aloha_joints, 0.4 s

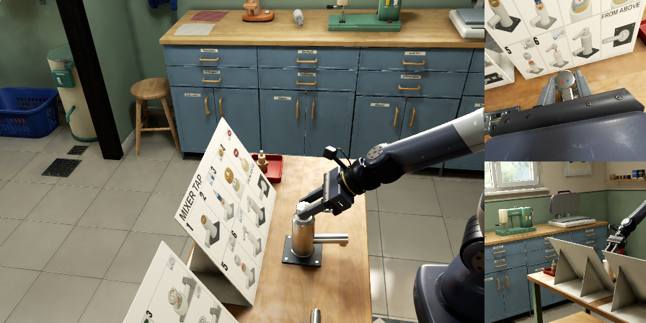R joints 27 4 124 76 16 91, 445 -129 954, 76 -8 -65, -11 -99 0, 37. Torso joints 410. Camera 501 655 1649, 9 -81 -58, -100 -7 -6
[0.473, 0.075, 2.164, 1.324, 0.283, 1.582, 0.34, 0.410]

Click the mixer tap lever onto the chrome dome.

[0.474, 0.088, 2.170, 1.385, 0.284, 1.518, 0.00, 0.410]
